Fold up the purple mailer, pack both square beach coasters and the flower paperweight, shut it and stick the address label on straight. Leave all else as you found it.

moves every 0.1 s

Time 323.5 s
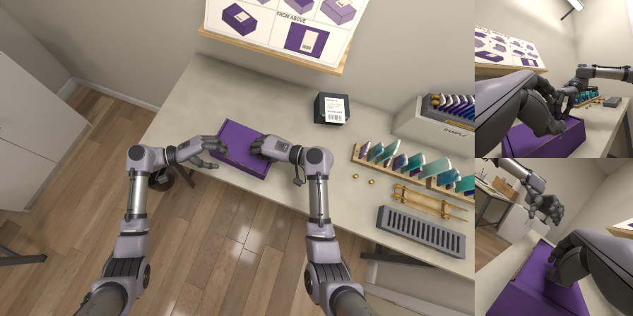C568 R523679324454586520421450535012t515534624i522561625m505560625r488561622l469562609e560648228 L491662314583553485447568449048t515484624i523422625m505421626r486421621l465421610e438646231 E500569

R501495499 L494498508500492500500
R504487498t496487502 L492498513499487500500
R509479496t498491502 L490497516499483500500
R514472493t501504500 L489496518500481500500
R514473491t503510499 L488496519500480499500
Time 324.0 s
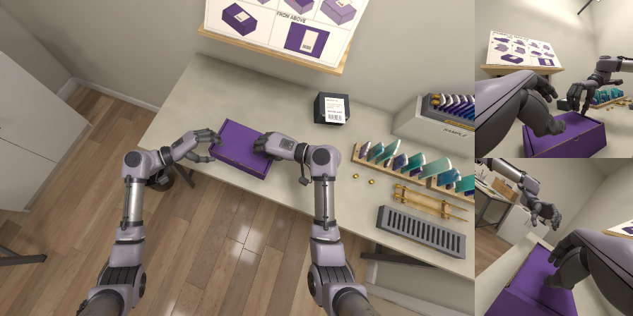C568 R526671322454586521421450535024t512521626i522561625m505560625r488561622l469562609e563648227 L487661322584553505461568438048t515484624i523422625m505421626r486421621l465421610e436648226 E500569

R511481491t503511498 L489497519500480499500
R509484486 L489497519500480500500
R511481475500500501500 L489496519500481500500
R514476465 L490496519500481499500
R514475460500501501500 L490497518500480499500
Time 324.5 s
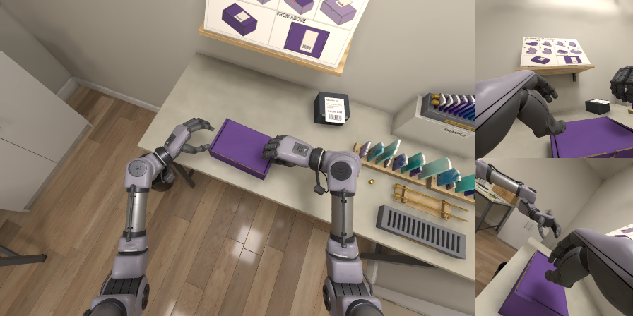C568 R532660312454586521421449535014t515532624i522561625m505560625r488561622l469562609e572649218 L481659333578553533485568428048t515484624i523422625m505421626r486421621l465421610e439649220 E500569

R513474457501501502500 L490496519500480500500
R513475458 L490496520499480500500
R510480466 L491497520499480500500
R507486477500500501500 L491497520500481500500
R503492486 L492497516500484500500
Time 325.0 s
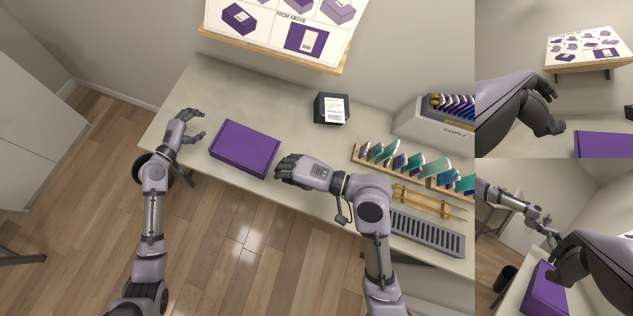C568 R538648293453585522423448536014t515532624i522561625m505560625r488561622l469562609e591645200 L475657344563553557511567427048t515484624i523422625m505421626r486421621l465421610e451650218 E500569

R501496494500500501500 L494498512500488500500
R500499499 L497499507500493500500
hold
hold
hold
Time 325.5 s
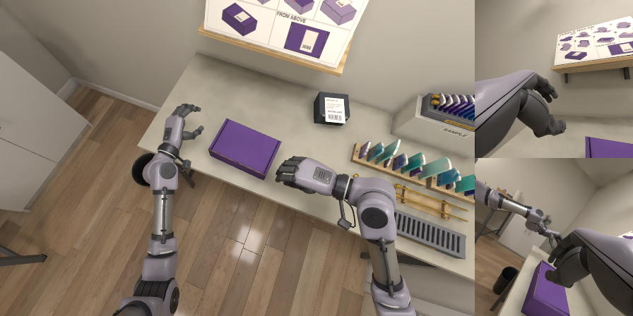C568 R538647292452585522423447536014t515532624i522561625m505560625r488561622l469562609e594644198 L473656347556552564519567428048t515484624i523422625m505421626r486421621l465421610e457650219 E500569

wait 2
Lt500501501i500498501
Lt500507501i501492501m500496500r501506499l500501500
Lt500516501i502482501m500487501r502525487l503516497
Lt500523499i502480500m500478501r503536467l507533483
Lt500521498i502482498m500477500r502531453l507539462
Li501490498m500484499r500513461l504524455
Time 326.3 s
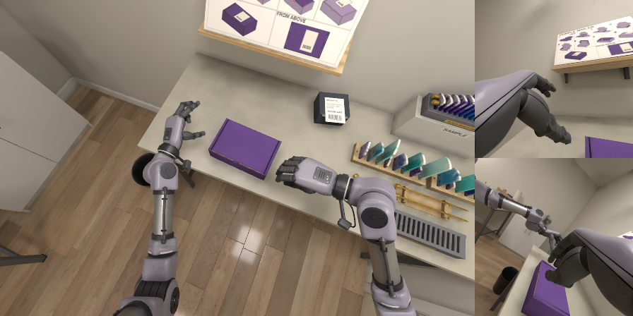C568 R538647292452585522423447536014t515532624i522561625m505560625r488561622l469562609e594644198 L473656347556552564519567428092t514507624i525399626m505401627r489457590l472455593e457649219 E500569

Lr500503477l501508471
Lm500498499r500500492l500499487
Lr500500496l500500495
Ll500500496 B500498497
Lr500500499l500500498 B502489491
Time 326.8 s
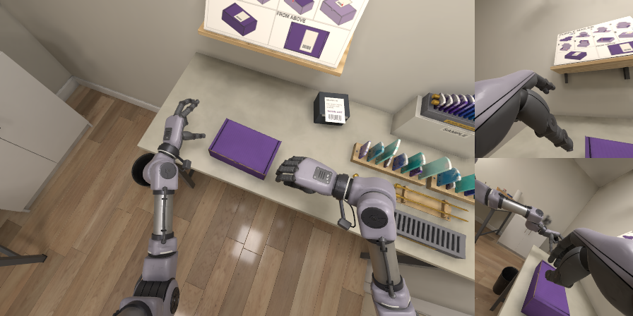C568 R539647292452585523423447536014t515532624i522561625m505560625r488561622l469562609e594644198 L473656347556552564519567428096t515512623i526396625m505394625r489460566l473463560e457649219 E500569

B504477481
B506464471
B507453462
B507444455
B508437450
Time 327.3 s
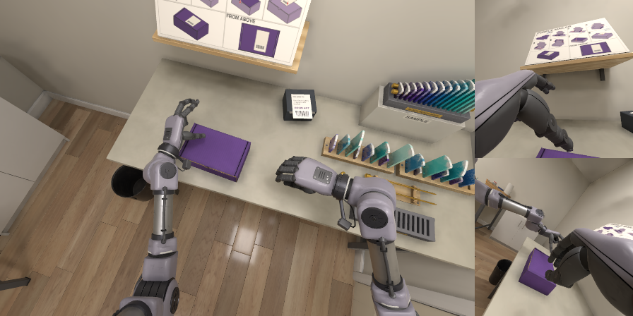C569 R540650292452585523424447537014t515532624i522561625m505560625r488561622l469562609e594646197 L475659349557552563517567428096t515512623i526396625m505394625r489460566l473462560e457652220 E500569

B508433446
B508434447
B508436448
B508440452
B507446457
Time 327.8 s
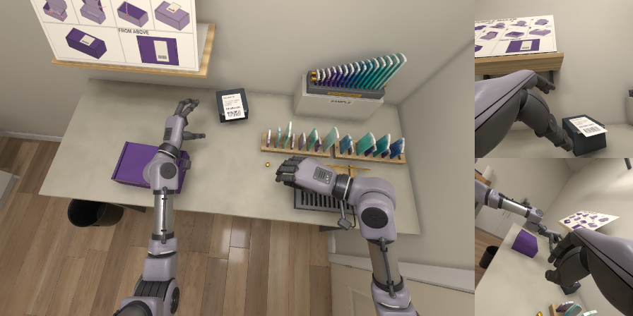C569 R539648291452585523424447537014t515532624i522561625m505560625r488561622l469562609e593644197 L474657348557552563518567428096t515512623i526396625m505394625r489460566l473462560e456650219 E500569

B506457465
B505468473
B503480483
hold
hold
